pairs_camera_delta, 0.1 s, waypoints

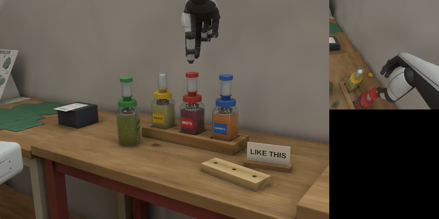R 85 -173 1183, -1 93 36, 14 -35 93, 48, tips 22 32 176, 34 101 178, 9 101 178, -14 57 94, -30 55 85. Base. Camera 393, -3 -97 -24

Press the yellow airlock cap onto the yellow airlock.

position x=-1 y=+2 z=+17 rotation rx=+0.9 ry=+8.6 rz=+2.5 grip=-1 thumb thumb_x=+0 thumb_y=+0 thumb_z=+0 index index_x=+0 index_y=+0 index_z=+0 middle middle_x=+0 middle_y=+0 middle_z=+0 ring ring_x=+0 ring_y=+0 ring_z=+0 little little_x=+0 little_y=+0 little_z=-1 | base forward=+0 left=+0 turn_left=+0.0
